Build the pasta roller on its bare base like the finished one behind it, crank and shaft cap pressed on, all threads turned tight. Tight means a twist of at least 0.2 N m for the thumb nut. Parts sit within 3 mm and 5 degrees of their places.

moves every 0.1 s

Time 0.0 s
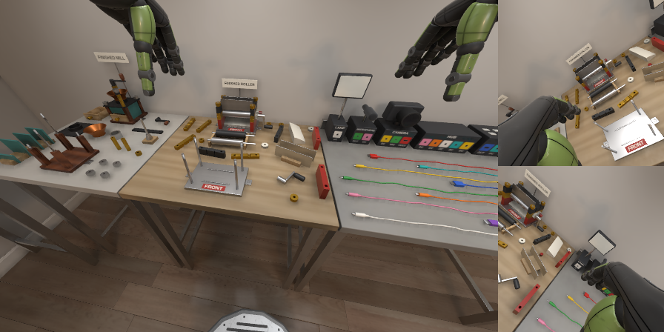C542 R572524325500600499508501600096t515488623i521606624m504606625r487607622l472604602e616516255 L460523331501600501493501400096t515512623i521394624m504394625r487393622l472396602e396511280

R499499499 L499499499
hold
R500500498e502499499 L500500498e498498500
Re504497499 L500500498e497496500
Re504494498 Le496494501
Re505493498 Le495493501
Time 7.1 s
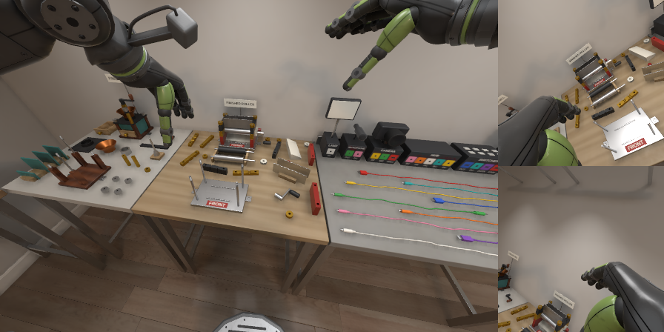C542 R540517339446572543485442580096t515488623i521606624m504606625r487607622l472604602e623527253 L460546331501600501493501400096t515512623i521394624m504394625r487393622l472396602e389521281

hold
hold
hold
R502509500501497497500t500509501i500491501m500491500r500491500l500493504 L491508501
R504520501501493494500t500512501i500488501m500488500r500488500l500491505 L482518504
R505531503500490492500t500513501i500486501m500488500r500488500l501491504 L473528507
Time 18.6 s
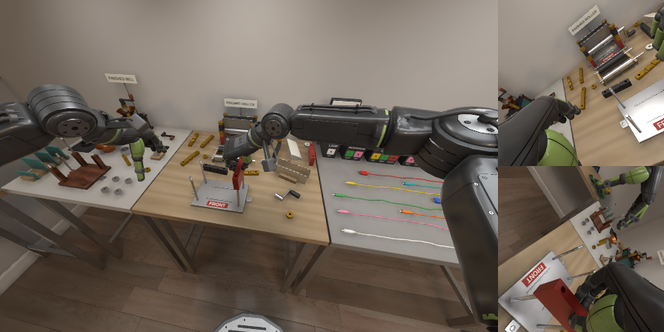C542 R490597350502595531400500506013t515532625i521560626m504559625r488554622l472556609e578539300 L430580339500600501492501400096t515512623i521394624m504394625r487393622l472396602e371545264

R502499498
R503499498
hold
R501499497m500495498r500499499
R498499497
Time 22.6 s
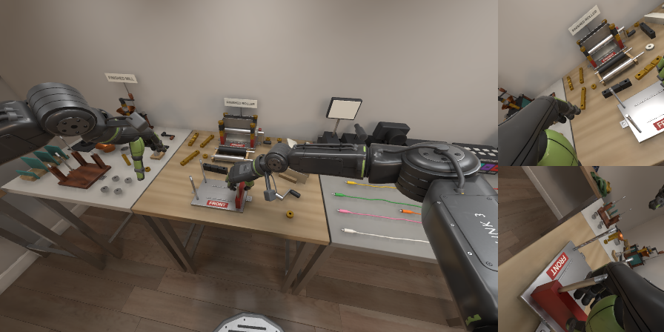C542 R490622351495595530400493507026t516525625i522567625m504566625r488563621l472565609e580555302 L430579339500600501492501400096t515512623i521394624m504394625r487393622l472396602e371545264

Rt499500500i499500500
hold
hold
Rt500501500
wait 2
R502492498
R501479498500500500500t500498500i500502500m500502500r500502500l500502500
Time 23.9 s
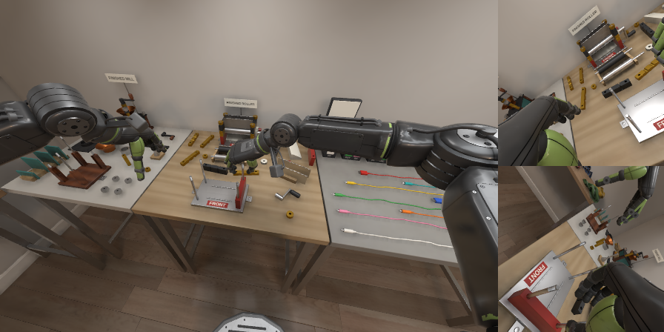C542 R492601351495595530400493507033t515523624i521570625m504571625r488571621l473573609e584544299 L430579339500600501492501400096t515512623i521394624m504394625r487393622l472396602e371545264

R544499503497499499500
R549513504497499499500
R549517505498498499500e525515487
R548519504498498498500
R546519503498499498500
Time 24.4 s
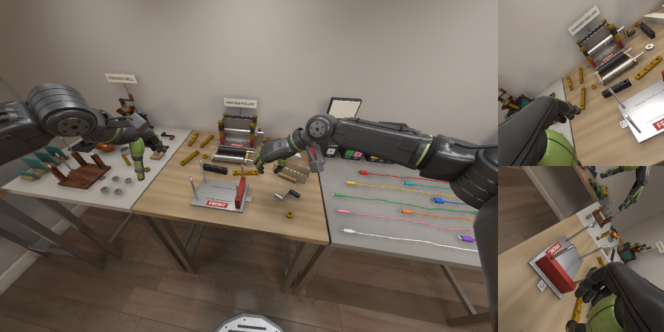C542 R518604353496597525400495504033t515523624i521570625m504571625r488571621l473573609e598551292 L429579339500600501492501400096t515512623i521394624m504394625r487393622l472396602e371545264

R544518503498499499500
R541516504498499499500
R533513503e509506493
R522508501499500499500e505502496
R511503500
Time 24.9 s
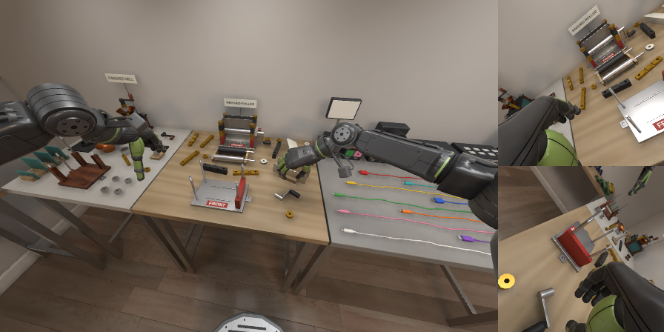C542 R537613355497597522400497503033t515523624i521570625m504571625r488571621l473573609e605556286 L429579340500600501492501400096t515512623i521394624m504394625r487393622l472396602e371545264

hold
hold
hold
hold
B505503499
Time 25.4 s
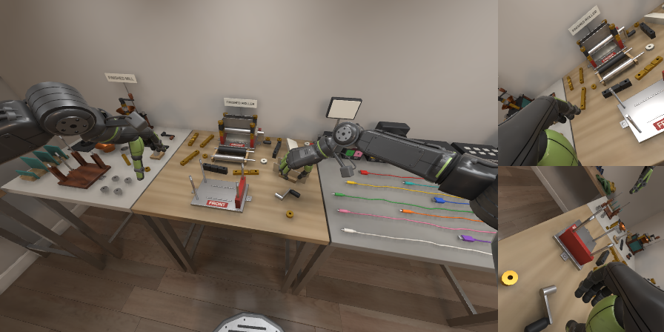C542 R538613355498598522400497503033t515523624i521570625m504571625r488571621l473573609e606557286 L429579340500600501492501400096t515512623i521394624m504394625r487393622l472396602e371545264

B515508497
B525513494
B534518493
B542522491
B548525490
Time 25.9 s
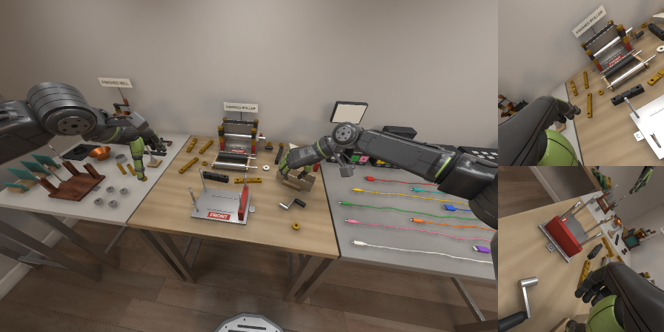C542 R538613356498598522400497503033t515523624i521570625m504571625r488571621l473573609e605557288 L429579340500600501492501400096t515512623i521394624m504394625r487393622l472396602e371545265

B551527489
B553528489
B552528489
B550526489
B545524490
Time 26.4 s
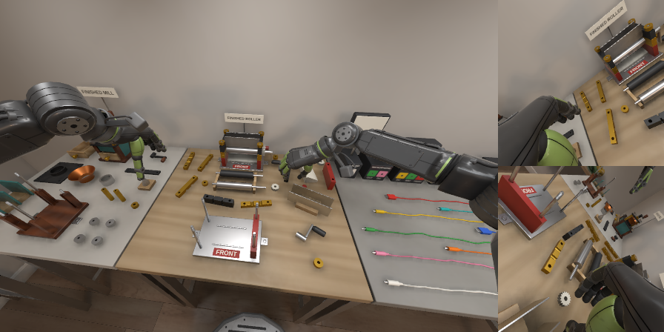C542 R538613355498598522400497503033t515523624i521570625m504571625r488571621l473573609e606556286 L429579339500600501492501400096t515512623i521394624m504394625r487393622l472396602e371545264

B539521492
B530516494
B521511495
B511506497
hold
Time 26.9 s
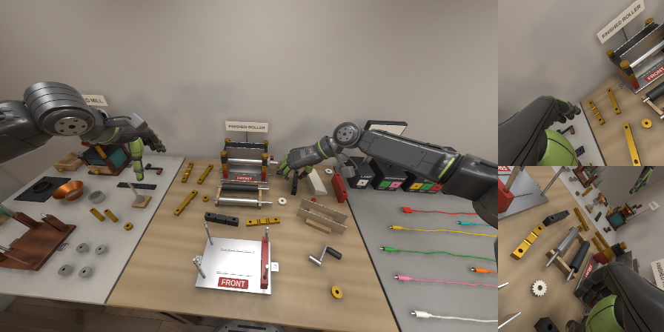C543 R538613354498598522400497503033t515523624i521570625m504571625r488571621l473573609e607556284 L430579338500600501492501400096t515512623i521394624m504394625r487393622l472396602e371545263

hold
hold
hold
hold
hold
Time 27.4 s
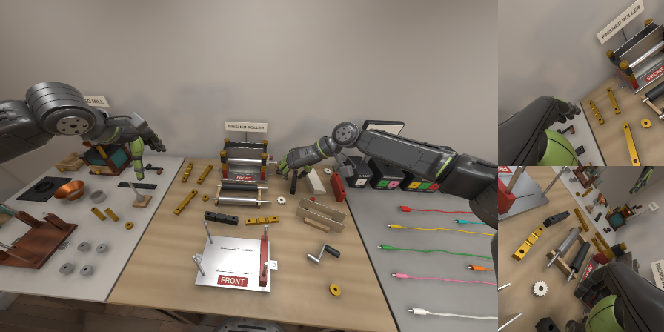C542 R538613356498598522400497503033t515523624i521570625m504571625r488571621l473573609e606557287 L429579340500600501492501400096t515512623i521394624m504394625r487393622l472396602e371545264

hold
hold
hold
hold
R511500500
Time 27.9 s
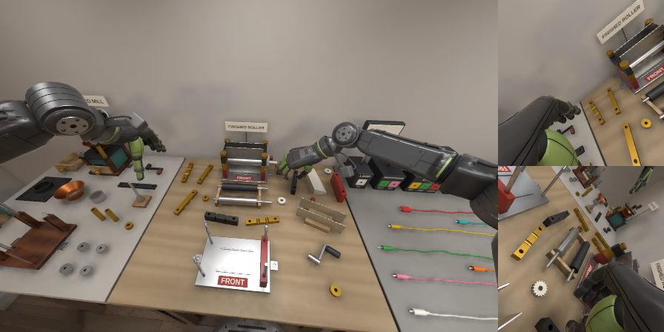C542 R538613355498598522400497503033t515523624i521570625m504571625r488571621l473573609e606556287 L429579339500600501492501400096t515512623i521394624m504394625r487393622l472396602e371545264

R522501501499499499500
R534502502
R541502502498499499500
R546503502498499499500e507501494
R547503503498499499500
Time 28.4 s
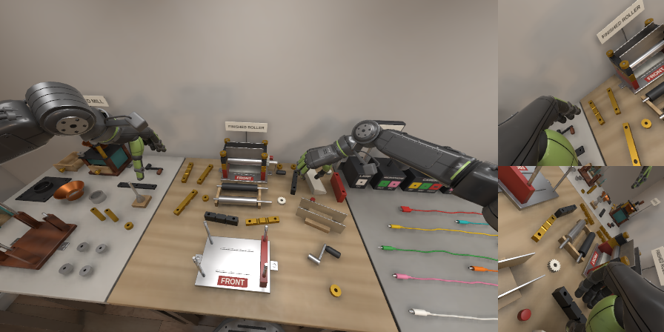C542 R556614357499598519400499501033t515523624i521570625m504571625r488571621l473573609e610558282 L429579339500600501492501400096t515512623i521394624m504394625r487393622l472396602e371545264

R548503503498499499500
R547503503498499498500
R545503503499499498500
R540502502499499499500e497500504
R530501501499499499500
